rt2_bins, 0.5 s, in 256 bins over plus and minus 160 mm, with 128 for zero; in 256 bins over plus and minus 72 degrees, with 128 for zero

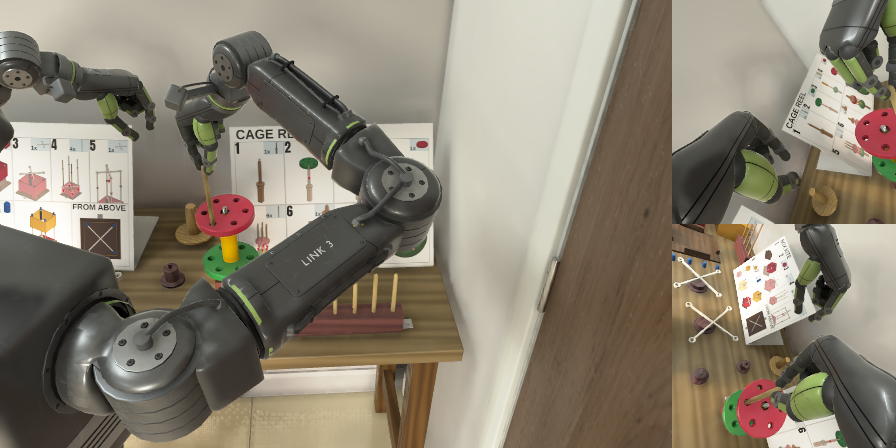R 451 -1 338, -1 -1 -100, 33 94 -1, 0, tips 15 36 125, 16 56 126, 6 44 67, -10 41 59, -22 41 53. L 499 152 348, 26 -14 -96, -85 44 -29, 7, tips 15 -31 125, 15 -62 125, 6 -44 74, -10 -40 66, -21 -39 60. Base. Camera -232 -503 836, 74 30 -60, 38 -93 1

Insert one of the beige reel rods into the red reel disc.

0 128 128 128 128 128 128 231 129 122 128 127 136 128 128 126 131 128 127 131 129 127 130 128 128 128 128 128 128 236 128 128 128 128 128 128 128 128 128 128 128 128 128 128 128 128 128 128
